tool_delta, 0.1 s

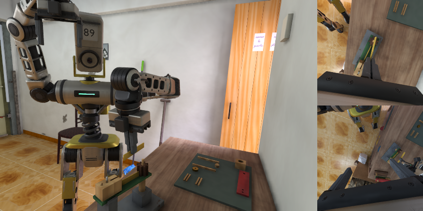R -338 -100 602, 0 100 0, 99 0 16, 110. L -69 215 479, 8 98 16, 90 0 -44, 2. Base. Camera 1311, 1 17 99, 100 -5 0

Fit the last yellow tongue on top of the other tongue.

R500500500 L479492508496500521498 B500500500
